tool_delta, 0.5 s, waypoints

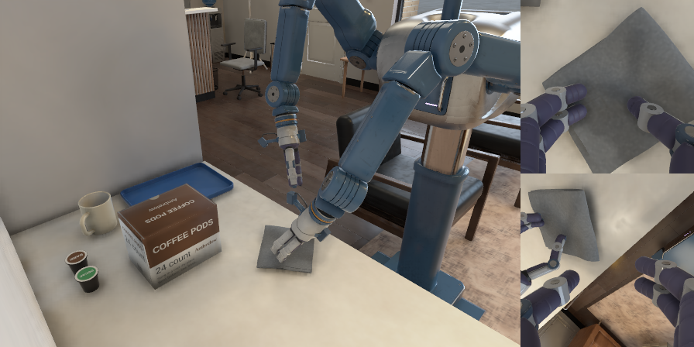R 79 489 824, 12 87 -49, 13 47 87, 55, tips 0 -37 146, 12 35 147, -12 35 147. L 53 569 649, -41 87 28, 71 11 69, 40, tips 0 29 146, 12 -28 146, -12 -29 147. Camera 595, -1 49 87, 100 3 0

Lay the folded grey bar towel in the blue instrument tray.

R442515526547501490501t500500500i500500500m500500500 L481533492500503502501t500500499i500499500m500501499
